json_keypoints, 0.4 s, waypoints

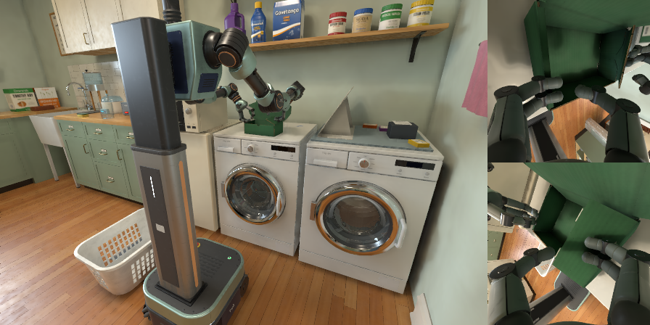R 659 -161 963, 14 69 -71, 49 -67 -55, 39, tips 0 -28 132, 12 30 137, -12 26 134. L 653 -17 936, 5 -58 -81, -11 -81 57, 16, tips 0 17 130, 12 -16 131, -12 -15 131. Base. Camera -686 -680 1195, 82 45 -35, 47 -88 -3
{"right": {"points": [642.1, -243.3, 1048.6, 644.2, -140.8, 979.6, 673.3, -180.7, 946.6], "thumb": [0.0, -28.2, 132.3], "index": [11.5, 30.2, 136.7], "middle": [-11.5, 26.4, 134.2]}, "left": {"points": [647.2, 52.8, 1033.7, 651.4, -31.4, 946.5, 655.5, -2.2, 925.9], "thumb": [0.0, 17.4, 129.8], "index": [11.5, -16.1, 131.1], "middle": [-11.5, -15.2, 131.1]}, "base": [0.0, 0.0, 0.000]}

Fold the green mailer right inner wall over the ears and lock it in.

{"right": {"points": [647.4, -239.4, 1046.4, 633.4, -156.5, 956.5, 680.4, -180.9, 943.3], "thumb": [0.0, -25.4, 129.8], "index": [11.5, 31.8, 130.7], "middle": [-11.5, 24.2, 129.7]}, "left": {"points": [646.9, 54.2, 1017.7, 649.7, -36.2, 935.3, 655.1, 2.3, 907.2], "thumb": [0.0, 17.3, 129.8], "index": [11.5, -16.0, 131.1], "middle": [-11.5, -39.1, 139.1]}, "base": [-0.1, 0.0, 0.000]}
